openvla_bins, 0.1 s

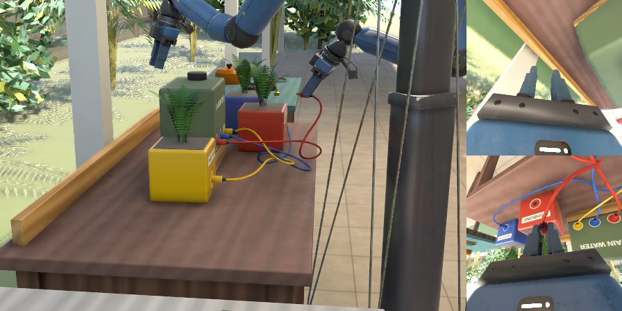R 233 -201 2042, -49 73 47, -38 31 -87, 16. L -244 -293 2087, -29 94 20, 49 32 -81, 30. Base. Camera 1361, -1 -97 -26

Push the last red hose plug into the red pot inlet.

128 128 128 128 128 128 0 128 128 128 128 128 128 83 128 128 128
